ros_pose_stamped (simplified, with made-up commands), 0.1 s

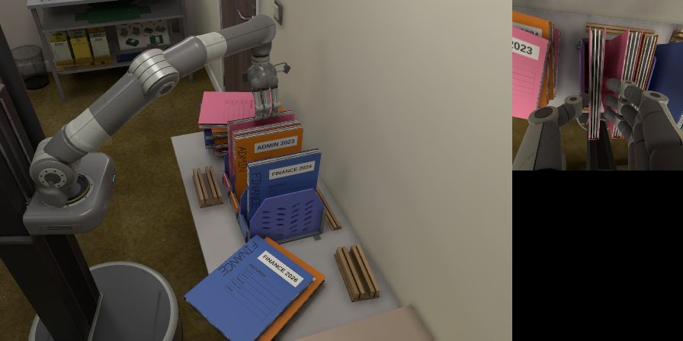R 653 319 345, 5 -9 -99, 27 -96 10, 26, tips 0 -26 175, 30 24 178, 0 24 178, -30 24 178. Base. Camera 578 -915 1181, 3 74 -67, 100 -3 1
pose: {position: {x: 0.6531, y: 0.3191, z: 0.3447}, orientation: {x: 0.989, y: 0.139, z: 0.018, w: 0.047}}
gripper: {position: 0.0262}
thumb: {thumb_x: 0.0000, thumb_y: -0.0260, thumb_z: 0.1753}
index: {index_x: 0.0303, index_y: 0.0241, index_z: 0.1780}
middle: {middle_x: 0.0000, middle_y: 0.0235, middle_z: 0.1777}
ring: {ring_x: -0.0303, ring_y: 0.0236, ring_z: 0.1779}
base: {forward: 0.0000, left: 0.0000, turn_left: 0.000}

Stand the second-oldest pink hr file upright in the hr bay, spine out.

pose: {position: {x: 0.6612, y: 0.3228, z: 0.3445}, orientation: {x: 0.988, y: 0.144, z: 0.010, w: 0.052}}
gripper: {position: 0.0247}
thumb: {thumb_x: 0.0000, thumb_y: -0.0255, thumb_z: 0.1748}
index: {index_x: 0.0303, index_y: 0.0238, index_z: 0.1777}
middle: {middle_x: 0.0000, middle_y: 0.0226, middle_z: 0.1771}
ring: {ring_x: -0.0303, ring_y: 0.0228, ring_z: 0.1773}
base: {forward: -0.0001, left: 0.0000, turn_left: 0.000}
